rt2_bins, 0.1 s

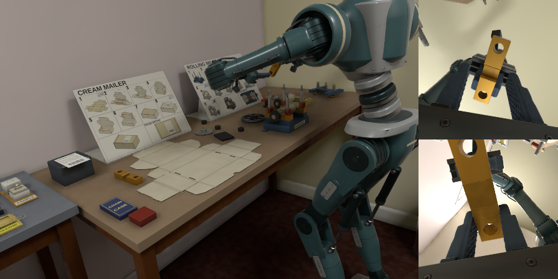R 455 -51 273, -6 100 -5, -79 -8 -61, 28. L 481 28 232, -3 -99 -14, 83 -10 55, 47. Base. Camera -609 1066 471, 79 -51 -34, -57 -81 -10

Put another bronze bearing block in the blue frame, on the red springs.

0 130 129 130 133 131 124 255 130 124 129 123 128 129 146 128 128 128
